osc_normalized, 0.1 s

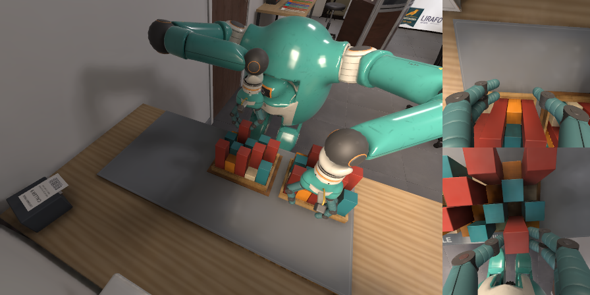R 349 -36 916, 0 -2 -100, 5 -100 2, 33, tips 0 -25 145, 12 25 146, -12 25 146. L 550 236 893, 0 0 -100, 6 -100 0, 54, tips 0 36 145, 12 -35 147, -12 -35 146. Base. Camera 900 151 1406, -61 -31 -73, -48 88 2

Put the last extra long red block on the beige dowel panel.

[0.000, 0.000, -0.024, 0.000, 0.000, 0.000, 0.72, 0.000, 0.000, 0.000, 0.000, 0.000, 0.000, 0.000, 0.000, 0.000, 0.000, 0.000, 0.000, 0.000, 0.000, 0.000, 0.14, 0.000, 0.000, 0.000, 0.000, 0.000, 0.000, 0.000, 0.000, 0.000, 0.000, 0.000, 0.000]
